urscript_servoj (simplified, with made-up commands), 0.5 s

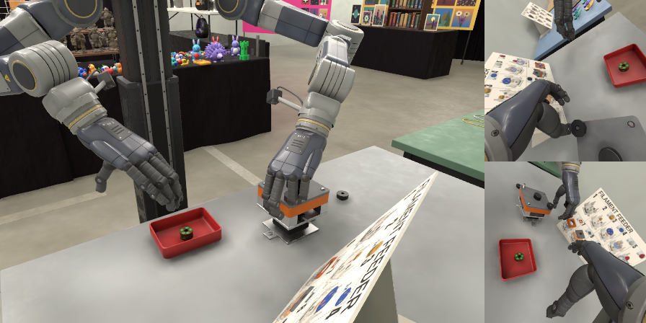R joints 77 60 -89 110 70 -65 -15, 441 -219 168, 0 0 -100, 73 68 0, 96, tips 16 -24 117, 21 117 118, 4 118 119, -12 118 115, -28 115 95. L joints 26 71 -91 71 91 -51 -33, 547 12 125, 0 0 -100, -32 95 0, 42, tips 5 -15 124, 23 -72 125, 6 -73 126, -10 -40 66, -22 -40 59. Torso joints 641. Base. Camera 955 -347 472, -75 49 -44, 55 84 0
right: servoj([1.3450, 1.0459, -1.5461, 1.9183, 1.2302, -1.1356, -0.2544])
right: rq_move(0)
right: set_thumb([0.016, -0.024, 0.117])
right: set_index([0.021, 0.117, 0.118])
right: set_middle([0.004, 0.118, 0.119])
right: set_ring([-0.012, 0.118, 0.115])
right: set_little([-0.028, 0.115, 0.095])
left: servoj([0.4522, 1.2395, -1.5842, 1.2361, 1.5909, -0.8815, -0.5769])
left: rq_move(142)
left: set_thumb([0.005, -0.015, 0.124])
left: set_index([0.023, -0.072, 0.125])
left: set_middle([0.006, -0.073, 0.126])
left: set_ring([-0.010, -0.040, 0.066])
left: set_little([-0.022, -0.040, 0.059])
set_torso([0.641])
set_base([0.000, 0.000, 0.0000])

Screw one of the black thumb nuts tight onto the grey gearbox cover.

right: servoj([1.3409, 1.0460, -1.5458, 1.9151, 1.2294, -1.1352, -0.2535])
right: set_thumb([0.016, -0.024, 0.116])
right: set_index([0.021, 0.117, 0.117])
right: set_middle([0.004, 0.117, 0.119])
left: servoj([0.5620, 1.2339, -1.6247, 1.3557, 1.5783, -0.8751, -0.5592])
left: rq_move(165)
left: set_thumb([0.020, -0.023, 0.124])
left: set_little([-0.021, -0.039, 0.059])
set_base([0.000, 0.000, -0.0009])
